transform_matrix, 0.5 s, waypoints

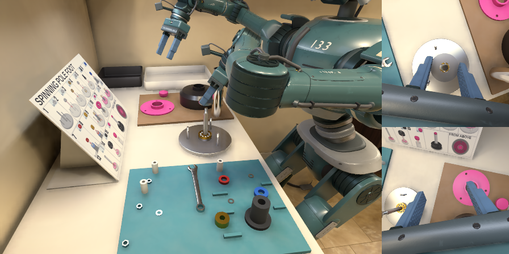R 476 -301 266, 46 22 -86, 42 -91 0, 71. L 359 -93 170, 44 -25 -86, -51 -86 -1, 43. Base. Camera 517 580 477, -14 -85 -52, -99 16 0
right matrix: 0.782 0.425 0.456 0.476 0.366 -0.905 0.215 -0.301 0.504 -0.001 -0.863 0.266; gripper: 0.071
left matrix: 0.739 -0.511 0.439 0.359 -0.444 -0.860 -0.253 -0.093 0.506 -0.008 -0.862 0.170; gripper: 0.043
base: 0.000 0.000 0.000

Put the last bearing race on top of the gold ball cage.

right matrix: 0.782 0.425 0.456 0.476 0.367 -0.905 0.215 -0.300 0.504 -0.001 -0.864 0.266
left matrix: 0.741 -0.511 0.436 0.357 -0.442 -0.859 -0.257 -0.097 0.506 -0.002 -0.863 0.104; gripper: 0.033
